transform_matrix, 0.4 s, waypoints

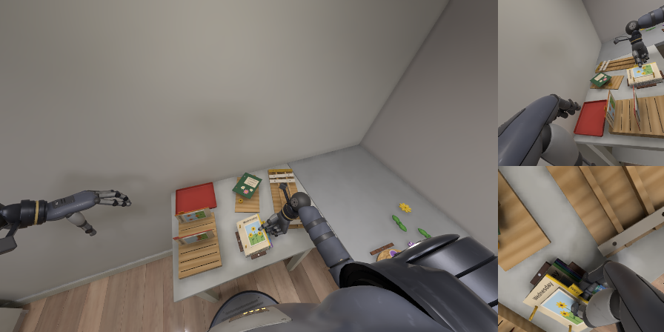R 379 -168 59, -1 91 -41, 0 -41 -91, 4, tips 15 37 125, 24 55 126, 7 56 125, -10 43 56, -22 42 51. L 484 315 281, 0 -24 -97, -51 84 -21, 96, tips 15 12 123, 21 -106 124, 4 -106 125, -13 -107 122, -28 -104 102. Base. Camera 125 -25 771, 64 -21 -74, -31 -95 0
right matrix: 1.000 0.003 -0.008 0.379 0.008 -0.413 0.911 -0.168 -0.001 -0.911 -0.413 0.059; gripper: 0.004; thumb: 0.015 0.037 0.125; index: 0.024 0.055 0.126; middle: 0.007 0.056 0.125; ring: -0.010 0.043 0.056; little: -0.022 0.042 0.051
left matrix: -0.863 -0.505 0.001 0.484 -0.490 0.837 -0.244 0.315 0.123 -0.211 -0.970 0.281; gripper: 0.096; thumb: 0.015 0.012 0.123; index: 0.021 -0.106 0.124; middle: 0.004 -0.106 0.125; ring: -0.013 -0.107 0.122; little: -0.028 -0.104 0.102
base: 0.000 0.000 0.000

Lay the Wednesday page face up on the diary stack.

right matrix: 1.000 0.004 -0.007 0.379 0.008 -0.562 0.827 -0.179 -0.001 -0.827 -0.562 0.057; gripper: 0.012; thumb: 0.015 0.034 0.125; index: 0.024 0.060 0.126; middle: 0.007 0.060 0.125; ring: -0.010 0.041 0.058; little: -0.022 0.041 0.052
left matrix: -0.863 -0.505 0.001 0.484 -0.490 0.837 -0.244 0.314 0.123 -0.211 -0.970 0.281
